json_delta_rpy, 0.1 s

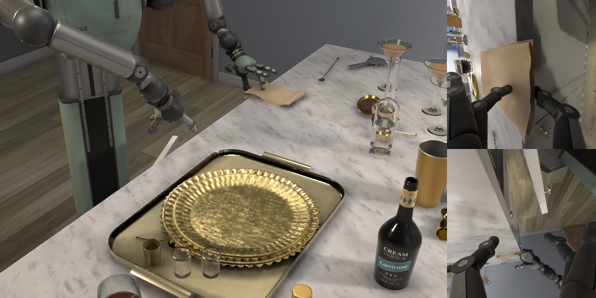R 371 173 54, -36 51 -78, -87 -49 9, 78, tips 0 -49 145, 23 103 129, 0 47 147, -23 102 129. L 146 595 1, 75 17 -64, -61 -21 -76, 32, tips 0 26 145, 23 -100 132, 0 -24 147, -23 -103 129. Camera 1801 -418 861, -77 40 -50, 46 89 0

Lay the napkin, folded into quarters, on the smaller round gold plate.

{"right": {"position": {"x": -0.3, "y": -0.5, "z": 0.0}, "grip": 0.63}, "left": {"position": {"x": -0.9, "y": -0.3, "z": 1.2}, "rotation": {"roll": 0.3, "pitch": -2.6, "yaw": -2.8}, "grip": 0.23, "middle": {"middle_x": 0.0, "middle_y": -1.6, "middle_z": 0.8}, "ring": {"ring_x": 0.0, "ring_y": -1.5, "ring_z": -1.0}}}
